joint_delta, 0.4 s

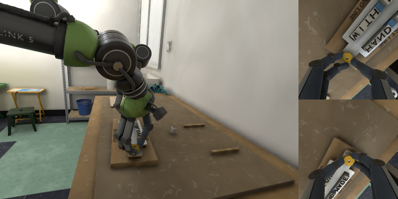R joints -8 -8 88 23 -45 144, 452 -135 858, -1 0 -100, -83 -55 1, 15, tips 0 -17 144, 12 14 146, -12 16 146. L joints -12 12 65 27 -106 44, 459 97 860, 2 0 -100, -85 -52 -2, 9, tips 0 14 143, 12 -20 147, -12 -4 142. Torso joints 814. Base. Camera 379 -473 1080, 28 92 -27, 96 -27 7

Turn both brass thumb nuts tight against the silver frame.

R500501497503499499485t500528486i500479491m500475487 L499501500500498500491t500497499i500505499m500501500 B500500500
